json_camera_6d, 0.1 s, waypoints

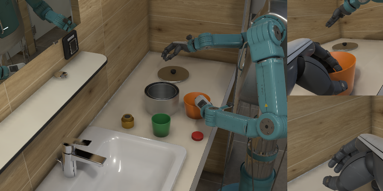R 111 -195 1930, -74 67 10, -35 -50 79, 19, tips 15 30 124, 21 64 125, 4 64 125. L 284 51 1716, 32 25 91, 62 67 -40, 19, tips 15 -30 124, 21 -63 125, 4 -64 125. Base. Camera 1960, -3 -83 -55
{"right": {"position": [0.111, -0.195, 1.930], "rotation": [-0.575, -0.550, -0.605, -0.349, -0.504, 0.790], "gripper": 0.019, "thumb": [0.015, 0.030, 0.124], "index": [0.021, 0.064, 0.125], "middle": [0.004, 0.064, 0.125]}, "left": {"position": [0.284, 0.051, 1.716], "rotation": [0.715, -0.696, -0.065, 0.621, 0.675, -0.399], "gripper": 0.019, "thumb": [0.015, -0.030, 0.124], "index": [0.021, -0.063, 0.125], "middle": [0.004, -0.064, 0.125]}, "base": [0.000, 0.000, 0.000]}

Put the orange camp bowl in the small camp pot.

{"right": {"position": [0.112, -0.194, 1.931], "rotation": [-0.576, -0.546, -0.608, -0.361, -0.498, 0.789], "gripper": 0.018, "thumb": [0.015, 0.030, 0.124], "index": [0.021, 0.064, 0.125], "middle": [0.004, 0.064, 0.125]}, "left": {"position": [0.284, 0.051, 1.716], "rotation": [0.715, -0.696, -0.064, 0.621, 0.674, -0.400], "gripper": 0.007, "thumb": [0.015, -0.036, 0.124], "index": [0.021, -0.057, 0.125], "middle": [0.004, -0.057, 0.125]}, "base": [0.000, 0.000, 0.000]}
